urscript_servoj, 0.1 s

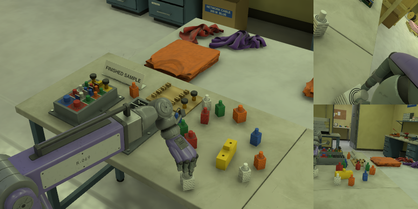R joints -11 88 42 -37 -88 90, 601 -7 76, 0 0 -100, 21 -98 0, 0, tips 15 35 122, 16 63 122, 7 33 80, -8 30 72, -16 30 63. Torso joints 652. Base. Camera -2 -914 1115, 39 72 -58, 87 -50 -3
servoj([-0.1886, 1.5421, 0.042, -0.6472, -1.5352, 1.5699])
rq_move(255)
set_thumb([0.015, 0.035, 0.122])
set_index([0.016, 0.063, 0.122])
set_middle([0.007, 0.033, 0.080])
set_ring([-0.008, 0.030, 0.072])
set_little([-0.016, 0.030, 0.063])
set_torso([0.652])
set_base([0.000, 0.000, 0.0000])

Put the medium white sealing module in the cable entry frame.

servoj([-0.1927, 1.6049, 0.039, -0.6466, -1.5676, 1.5068])
set_thumb([0.016, 0.045, 0.118])
set_index([0.016, 0.054, 0.121])
set_middle([0.007, 0.032, 0.076])
set_ring([-0.008, 0.029, 0.068])
set_little([-0.016, 0.030, 0.060])
